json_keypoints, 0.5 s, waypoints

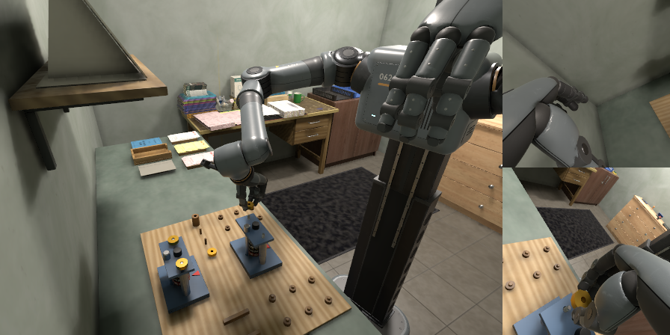R 482 -228 186, 1 0 -100, -97 -25 -1, 21, tips 17 26 123, 25 64 124, 6 62 124, -13 42 57. L 580 181 586, 0 0 -100, -100 -1 0, 96, tips 17 13 122, 29 -106 123, 6 -107 125, -18 -107 121. Base. Camera 918 281 674, -57 -66 -48, -76 65 1
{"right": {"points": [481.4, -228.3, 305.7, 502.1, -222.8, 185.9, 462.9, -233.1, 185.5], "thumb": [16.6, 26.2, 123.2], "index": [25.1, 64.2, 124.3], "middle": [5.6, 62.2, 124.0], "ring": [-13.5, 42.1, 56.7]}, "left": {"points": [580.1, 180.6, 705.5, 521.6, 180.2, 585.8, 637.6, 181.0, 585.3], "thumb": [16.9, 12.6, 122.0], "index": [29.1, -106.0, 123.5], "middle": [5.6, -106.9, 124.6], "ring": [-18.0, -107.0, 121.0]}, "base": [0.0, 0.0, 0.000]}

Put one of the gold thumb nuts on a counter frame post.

{"right": {"points": [483.0, -228.8, 292.6, 496.6, -224.6, 172.8, 472.1, -232.5, 172.5], "thumb": [18.4, 43.2, 118.8], "index": [24.2, 55.1, 121.4], "middle": [5.6, 54.8, 121.1], "ring": [-13.3, 41.7, 56.8]}, "left": {"points": [579.8, 180.5, 705.6, 521.2, 180.3, 585.9, 637.2, 180.6, 585.3]}, "base": [0.0, 0.0, -0.001]}
